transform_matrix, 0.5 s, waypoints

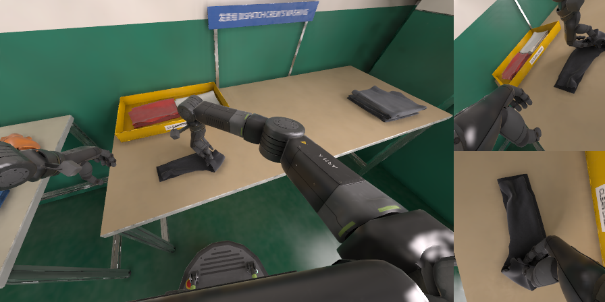R 491 8 41, -42 -55 -72, 44 57 -69, 2, tips 16 39 124, 22 55 126, 4 56 125, -13 57 123, -28 57 110. L 403 343 132, 0 0 -100, -98 21 0, 50, tips 15 -14 124, 21 -79 125, 4 -79 125, -13 -80 122, -27 -82 110. Base. Head -8 48. Camera 96 -7 561, 62 -9 -78, -14 -99 1
right matrix: -0.794 0.439 -0.421 0.491 0.608 0.571 -0.552 0.008 -0.002 -0.694 -0.720 0.041; gripper: 0.002; thumb: 0.016 0.039 0.124; index: 0.022 0.055 0.126; middle: 0.004 0.056 0.125; ring: -0.013 0.057 0.123; little: -0.028 0.057 0.110
left matrix: -0.211 -0.977 0.001 0.403 -0.977 0.211 -0.003 0.343 0.003 -0.002 -1.000 0.132; gripper: 0.050; thumb: 0.015 -0.014 0.124; index: 0.021 -0.079 0.125; middle: 0.004 -0.079 0.125; ring: -0.013 -0.080 0.122; little: -0.027 -0.082 0.110
base: 0.000 0.000 0.000
head: -0.139 0.837

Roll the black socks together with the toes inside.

right matrix: -0.795 0.559 -0.234 0.500 0.606 0.733 -0.309 0.019 -0.002 -0.387 -0.922 0.035; gripper: 0.021; thumb: 0.015 0.029 0.124; index: 0.021 0.065 0.125; middle: 0.004 0.065 0.125; ring: -0.012 0.065 0.122; little: -0.027 0.066 0.109
left matrix: -0.211 -0.977 0.002 0.403 -0.977 0.211 -0.002 0.343 0.002 -0.003 -1.000 0.132; middle: 0.004 -0.080 0.125; ring: -0.013 -0.081 0.122
